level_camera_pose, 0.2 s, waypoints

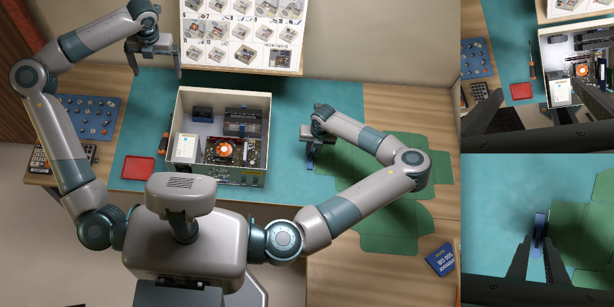R 297 1498 762, -1 100 0, 99 1 -12, 23. L -247 1132 868, 0 100 0, 100 0 -10, 128. Base. Camera 2401, -1 89 45, 100 1 0
R574874441499600500599501488023 L438783467500600500600500490128 B500500500

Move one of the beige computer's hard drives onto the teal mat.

R571860443499600500594501466023
